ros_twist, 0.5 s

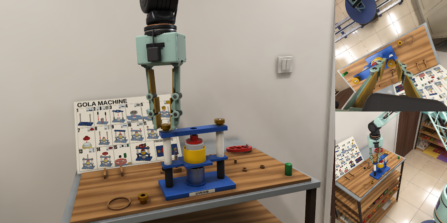R 796 -21 1116, 0 0 -100, 73 68 0, 40. Base. Camera 144 268 1270, 90 -41 -18, -42 -90 -6

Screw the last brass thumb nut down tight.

twist: {linear: {x: 0.000, y: 0.000, z: 0.000}, angular: {x: 0.00, y: 0.00, z: 0.96}}
gripper: {position: 0.040}
cmd_vel: {linear: {x: 0.000, y: 0.000}, angular: {z: 0.000}}
